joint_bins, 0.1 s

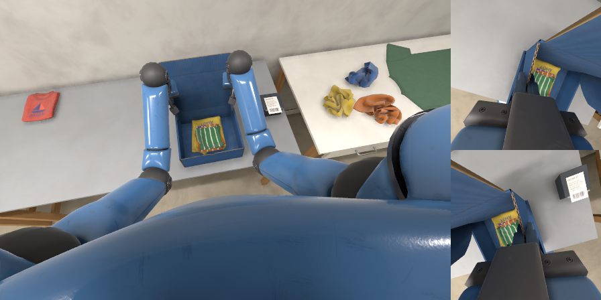R joints -9 24 101 -6 -104 17, 616 -157 1121, 36 -5 -93, -18 -98 -2, 7. L joints -13 25 100 -7 -104 19, 618 117 1122, 36 4 -93, 15 -99 2, 7. Torso joints 832. Base. Camera 89 -12 1734, 39 -8 -92, -20 -98 0

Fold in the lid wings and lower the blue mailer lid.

127 119 136 126 136 129 20 127 120 135 126 135 130 14 128 128 128 128
